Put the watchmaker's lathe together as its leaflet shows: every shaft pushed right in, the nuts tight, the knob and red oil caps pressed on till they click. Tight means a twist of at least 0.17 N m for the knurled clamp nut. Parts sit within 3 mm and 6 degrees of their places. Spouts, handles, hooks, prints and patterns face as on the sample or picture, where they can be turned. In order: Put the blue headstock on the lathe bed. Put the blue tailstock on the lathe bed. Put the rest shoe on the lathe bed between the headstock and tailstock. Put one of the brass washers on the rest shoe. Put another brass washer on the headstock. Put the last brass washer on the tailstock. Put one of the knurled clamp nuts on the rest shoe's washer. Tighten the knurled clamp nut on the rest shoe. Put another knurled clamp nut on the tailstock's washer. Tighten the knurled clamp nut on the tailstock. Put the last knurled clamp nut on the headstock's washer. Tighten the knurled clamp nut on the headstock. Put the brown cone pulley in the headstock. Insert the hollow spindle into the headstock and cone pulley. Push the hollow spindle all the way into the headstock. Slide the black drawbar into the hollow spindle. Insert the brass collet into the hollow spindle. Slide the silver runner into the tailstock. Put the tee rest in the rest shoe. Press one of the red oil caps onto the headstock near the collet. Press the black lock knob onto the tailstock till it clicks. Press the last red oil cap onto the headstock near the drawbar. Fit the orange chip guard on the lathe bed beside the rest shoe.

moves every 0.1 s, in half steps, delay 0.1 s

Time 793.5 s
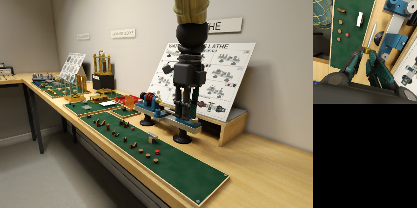C517 R526546382499600499573501568019e489405304

R569468509
R552484507
R536506507
R525524506
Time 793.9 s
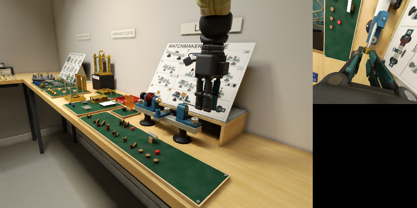C517 R540541384499600499573501568019e493409301

R514530502e516522508
R506524501e512516503
R501512502
R498506501
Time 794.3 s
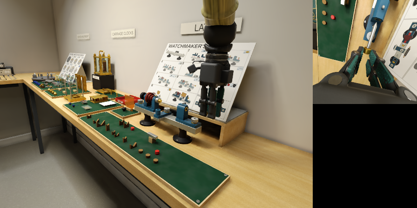C517 R543547384499600499573501568019e497414303

hold
hold
hold
hold
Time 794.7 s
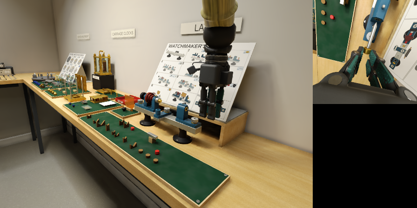C517 R543547384500600499573501568019e497414303

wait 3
R497500502
R495500507
R492500509
R490500510
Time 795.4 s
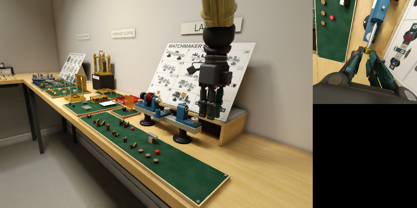C517 R543547385499600499573501568019e497414304

R489500512
R489498512
R486498514
R481498518
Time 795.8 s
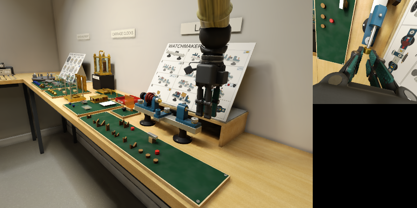C517 R541548387500600499573501568019e495414306

R478498523
R476500524
R476500524e494502512
R476498524
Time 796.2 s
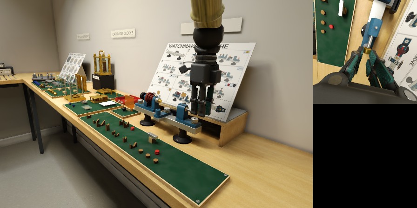C517 R537548391500600499573501568019e493414310

R478498523
R481500521
R484500515
R491498507
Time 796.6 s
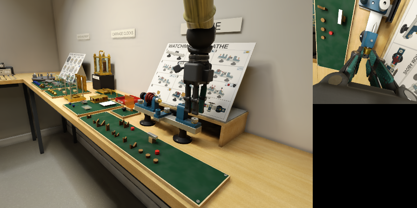C517 R533548396500600499573501568019e491414313

R495498504
hold
hold
R498498501
R500500500501500502511
